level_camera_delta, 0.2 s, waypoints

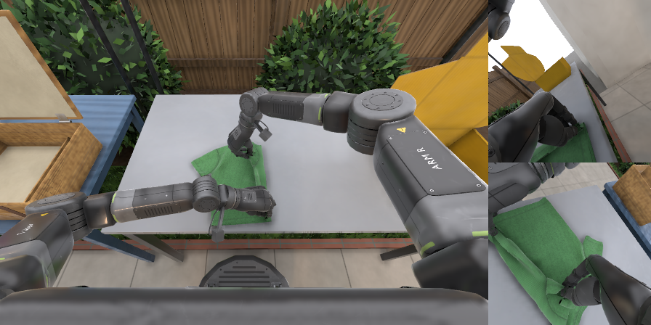R 12 575 432, 34 93 13, -88 37 -31, 0, tips 17 39 126, 21 51 126, 8 49 127, -12 47 122, -28 49 110. L 71 596 215, 37 93 4, -93 37 -9, 0, tips 15 -37 125, 21 -52 126, 1 -50 126, -13 -47 121, -28 -49 109. Base. Head 0 54. Camera 631, 0 82 57, 100 0 0

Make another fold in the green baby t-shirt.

R494506499501497497501t503537482i498480491m497488494r500500500 L498503500500500497500t505467483i498521490m503511494r500500500l500499500 B500500500 E500499
